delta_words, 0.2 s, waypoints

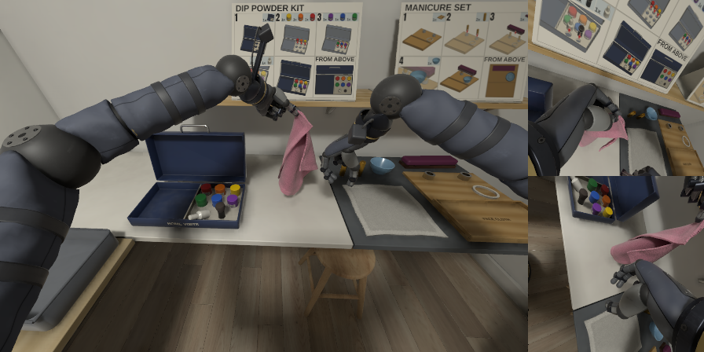R 203 296 387, 28 96 -9, -65 26 71, 34, tips 15 23 124, 24 71 125, 6 71 125, -10 40 66, -22 39 60. L 93 162 535, 87 49 8, 21 -20 -96, 0, tips 8 -49 122, 17 -54 126, 6 -46 62, -10 -43 56, -22 -41 51. Base. Head -4 36. Camera 498, 0 59 81, 100 0 0

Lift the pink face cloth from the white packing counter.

R right 0 close 1t500500500i500500500m500500500r500500500l500500500 L right 0t513464476i510545469m500501500r500500500l500500500 B500500500
